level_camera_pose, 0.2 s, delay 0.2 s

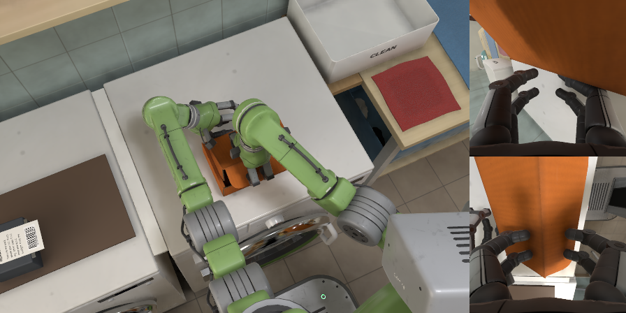R 42 1151 442, -1 100 4, 41 4 -91, 49, tips 18 -32 131, 18 32 131, -18 33 131, -18 -33 131. L -1 1218 587, 67 70 25, -65 72 -24, 30, tips 19 23 147, 18 -23 146, -18 -23 147, -18 22 146. Base. Camera 1274, 0 93 37, 100 0 0
R510788361499600504541504409049t500500500i500500500m500500500r500500500 L500804397567570525435572476030t500500500i500500500m500500500r500500500 B500500500

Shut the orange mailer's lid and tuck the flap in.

R510789361496600509541510409048t501500500m500499500 L501805397568569524435572476030t500499500
